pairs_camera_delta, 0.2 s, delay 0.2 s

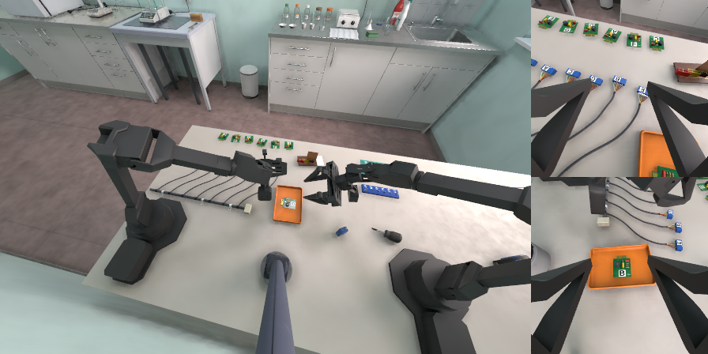R 144 42 611, -75 27 60, 16 -81 57, 64. L 2 -58 706, 2 -26 97, 100 2 -2, 64. Camera 658, 0 -57 -82

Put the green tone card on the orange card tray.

done
